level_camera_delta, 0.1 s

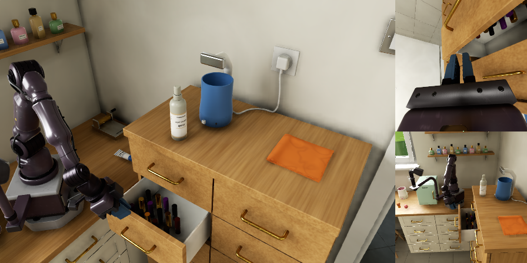R -210 698 578, 50 86 10, -18 -1 98, 10. Camera 1722, 0 59 81, 100 0 0

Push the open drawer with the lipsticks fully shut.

R486545472499496500497
